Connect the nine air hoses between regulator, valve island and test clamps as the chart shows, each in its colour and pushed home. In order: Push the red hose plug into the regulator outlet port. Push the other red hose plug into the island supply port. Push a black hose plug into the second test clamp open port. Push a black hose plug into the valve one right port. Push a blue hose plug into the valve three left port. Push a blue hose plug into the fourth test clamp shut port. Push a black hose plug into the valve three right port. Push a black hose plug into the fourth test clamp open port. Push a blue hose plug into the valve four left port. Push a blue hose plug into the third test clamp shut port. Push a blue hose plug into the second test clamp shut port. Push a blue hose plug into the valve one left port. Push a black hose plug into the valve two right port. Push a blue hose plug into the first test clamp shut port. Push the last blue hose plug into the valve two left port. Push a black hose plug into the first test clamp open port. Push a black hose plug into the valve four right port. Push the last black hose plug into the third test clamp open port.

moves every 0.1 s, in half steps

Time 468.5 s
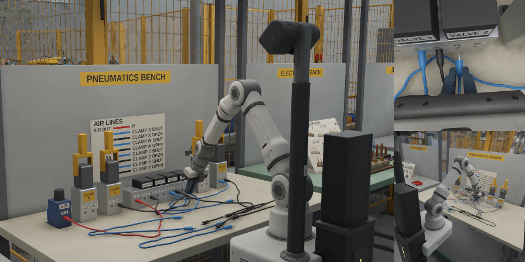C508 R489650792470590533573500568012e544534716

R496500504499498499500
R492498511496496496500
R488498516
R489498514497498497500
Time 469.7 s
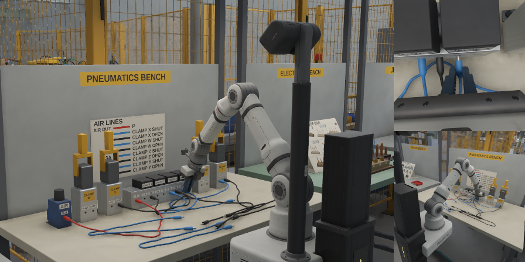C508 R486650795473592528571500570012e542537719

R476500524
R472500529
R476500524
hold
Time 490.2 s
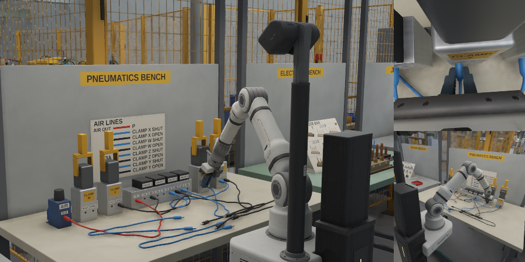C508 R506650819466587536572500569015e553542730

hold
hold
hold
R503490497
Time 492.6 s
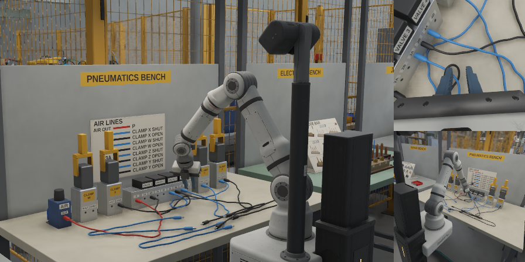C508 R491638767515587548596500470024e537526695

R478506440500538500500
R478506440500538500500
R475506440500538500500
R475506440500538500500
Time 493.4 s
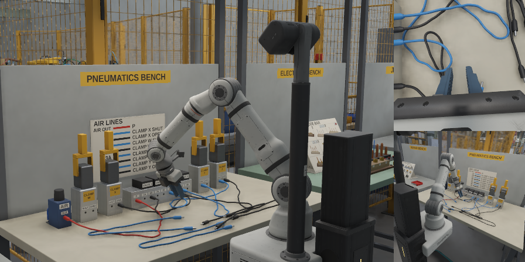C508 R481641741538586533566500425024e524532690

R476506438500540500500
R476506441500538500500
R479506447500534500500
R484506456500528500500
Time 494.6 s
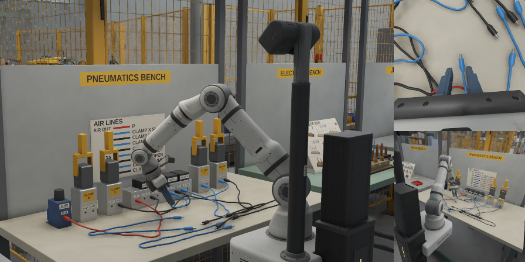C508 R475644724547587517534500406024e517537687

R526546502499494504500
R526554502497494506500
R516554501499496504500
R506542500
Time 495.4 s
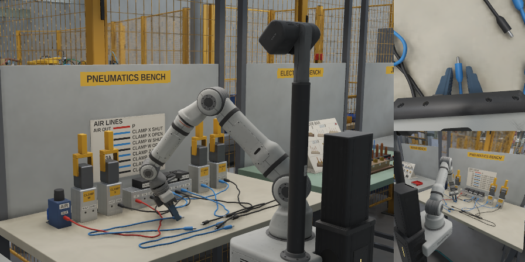C508 R480658725543589518537500407024e514540689

hold
hold
R500506500499498501476
hold
hold
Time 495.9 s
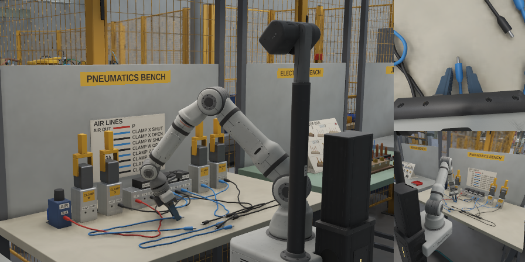C508 R480658725542589518538501408020e514540689

R500506500499500499500
hold
hold
R500494497500498500500
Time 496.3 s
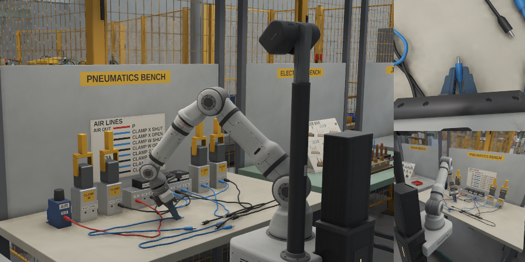C508 R480658725543589518538500408012e514540689

R499474496500494500500
R491444497500488500500
R486420497500478500500
R476424496499470499500
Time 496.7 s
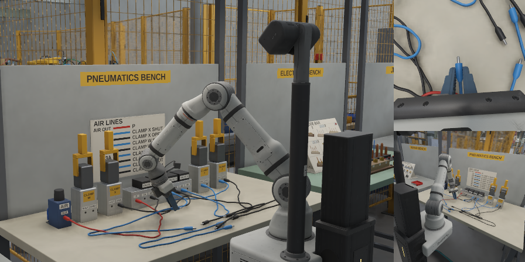C508 R477646724540589523549500413012e519535686

R467448496500464497500
R463476498503462497500
R462492496503462497500
R462498496501462499500
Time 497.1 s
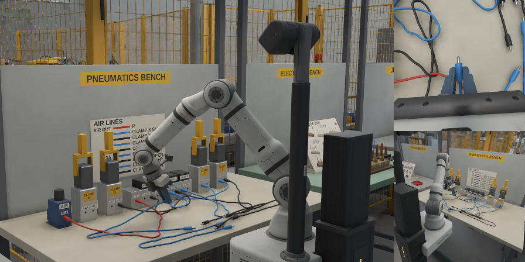C508 R470641723534588534571500429012e520533681

R460500498501460499500
R460500498501460499500
R460500498503460500500
R460500498503462500500
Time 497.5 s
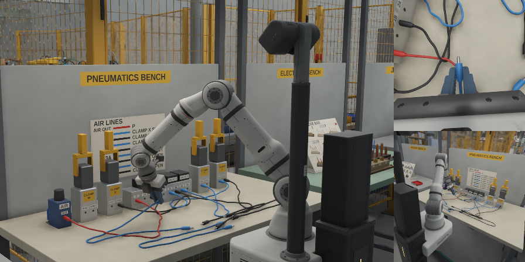C508 R462642723524587544588500452012e518533679

R462500496503462500500
R460500495501460499500
R462498496501460499500
R460498498503462500500
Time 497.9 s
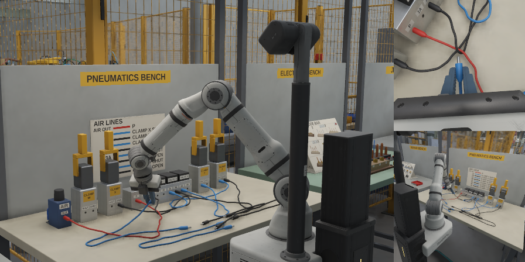C508 R453641722512586550598499479012e517533676

R462500496503462500500
R460500495503460500500
R460500495501460501500
R462498496501462501500
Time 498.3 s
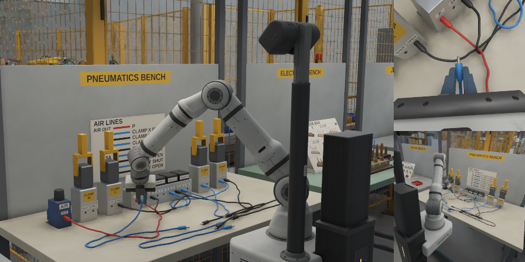C508 R445641722497585553600500507012e517533675

R462500496503462500500
R460500495504460501500
R460500495503460503500
R460498495501460501500
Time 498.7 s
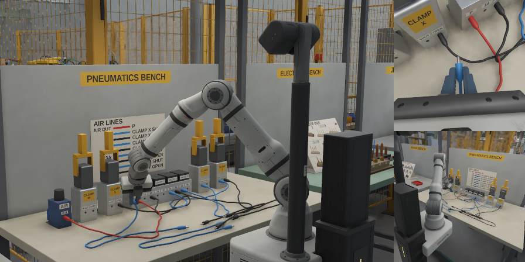C508 R437641721481583552594500534012e517533675

R462498496501462501500
R460502498501462501500
R460508501501462501500
R459522513501466501500
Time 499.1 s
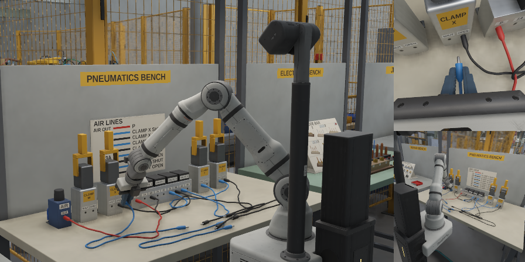C508 R428642721467583546581499559012e517534676

R461540526501474501500
R464544532499482501500
R469532529499488501500
R481514520
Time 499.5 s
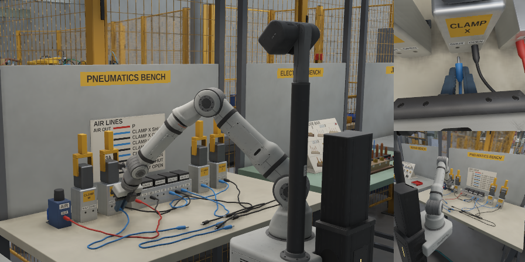C508 R421650727462583541573500568012e511540682

hold
R499500501
hold
hold
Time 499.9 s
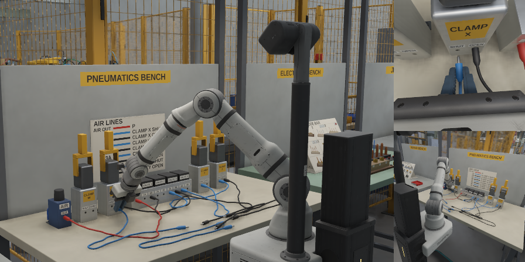C508 R421650727461582541573500568012e511541683

R492498509499498499500
R485498519496498496500
R482500522
R483500517
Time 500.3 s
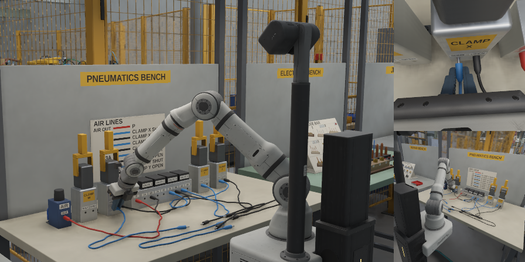C508 R418650730463584539573500569012e509543685

hold
R494500509
hold
hold
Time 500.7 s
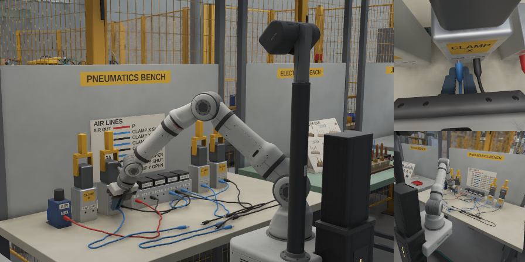C508 R417650731463584539572500569012e509544685

R493498510
R488498516
R483500520
R481500523
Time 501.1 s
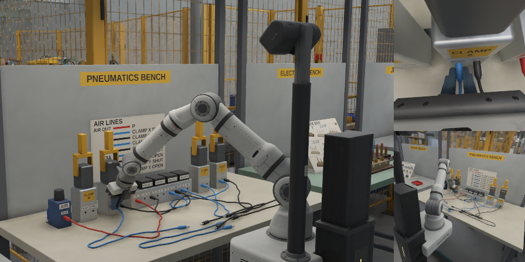C508 R416650732463585538573500569012e508545686

hold
R486500517
hold
hold
R492500511
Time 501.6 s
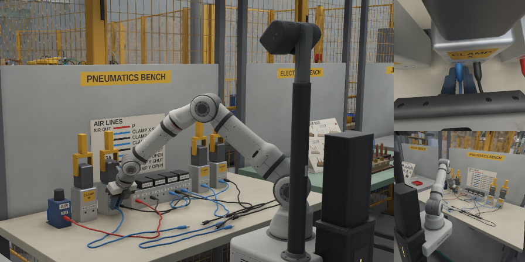C508 R416650732464585538573500569012e508545686

R496500507
R501500501
R504500499
hold
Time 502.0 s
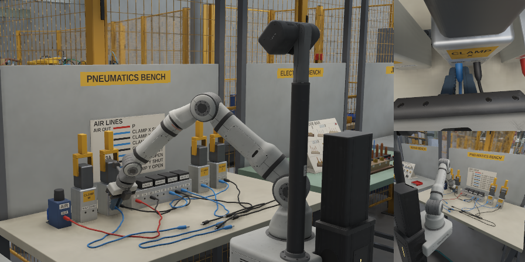C508 R416650732462584539572500569012e508544686

hold
R506498497501502499512
hold
hold
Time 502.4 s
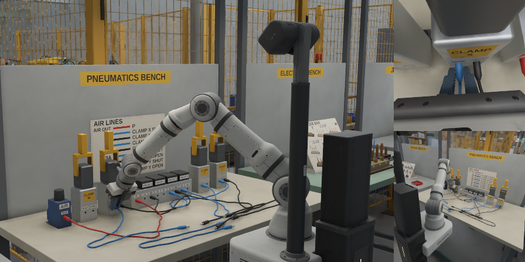C508 R417650732463584540573500568020e508544685

R503498497
R500498500
R504480496
R510454490
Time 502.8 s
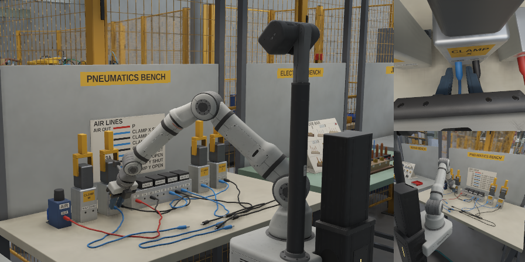C508 R417648731463584540573500568024e509543685

R521430481500504500500
R529422475499512499500
R536446474499524499500
R541478475500534500500
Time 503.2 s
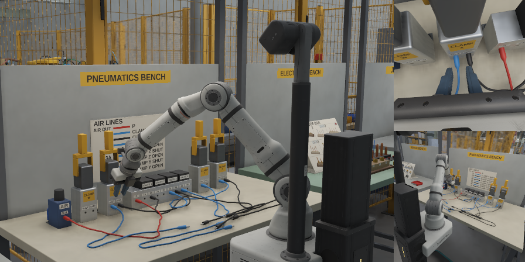C508 R424635726468584543581500559024e516535680

R542502479500540500500
R543506478499540499500
R543506478499540499500
R543506478499540499500
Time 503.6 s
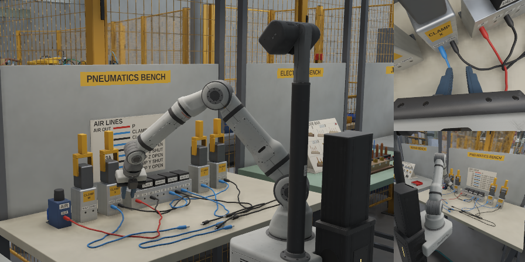C508 R433636722482585550594500534024e517533676

R543506478500542500500
R543506478500542500500
R543506478499540499500
R543506478499540499500
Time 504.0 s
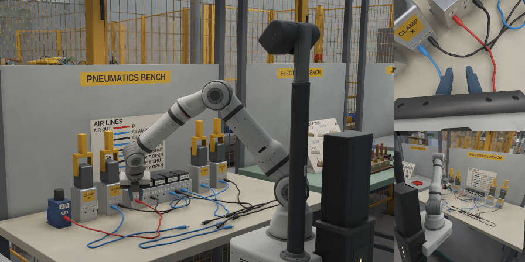C508 R442637717497585553600500505024e517533673

R543504478499540499500
R542506477500540500500
R543506478500540500500
R543506478499542499500
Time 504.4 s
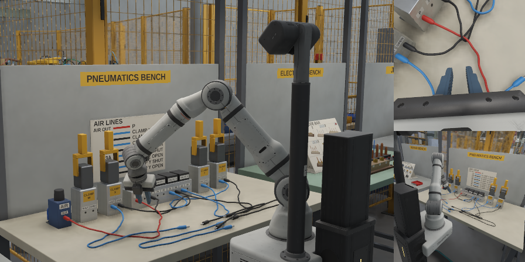C508 R451639713513585551597500476024e517533671

R543504478499542499500
R542506477500540500500
R543506475499540501500
R543506475499540501500
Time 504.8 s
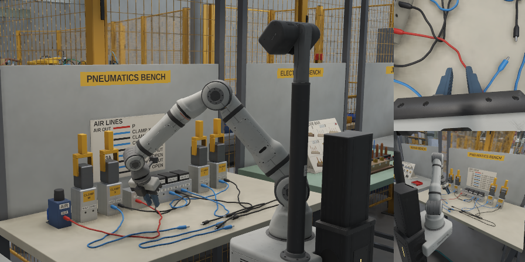C508 R460640708526586544586501448024e517533671

R543506478499540499500
R543506478499540499500
R542506477500542500500
R542504477499542501500
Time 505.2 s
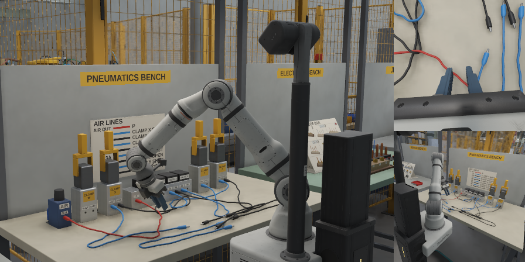C508 R469641703538586534567500425024e517532671

R543506475499540501500
R542506477499540501500
R541506478500538500500
R535504481500534500500
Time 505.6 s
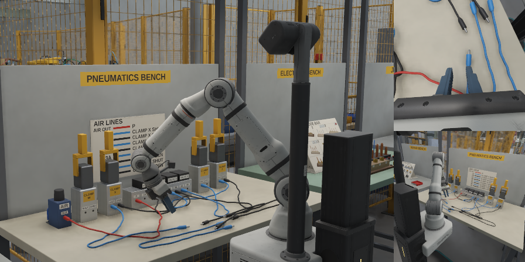C508 R477643698545586522543500410024e519531672

R527502484500526500500
R518500490500518500500
R510500496
R504502499
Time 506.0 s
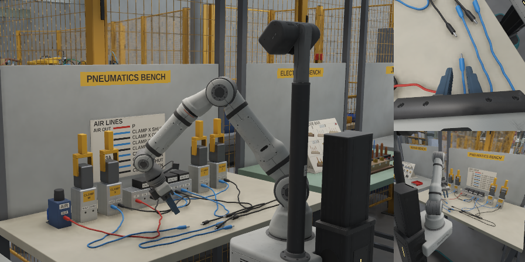C508 R480643696547586517534501406024e521530673

hold
hold
R507514501
R516528501497500500500
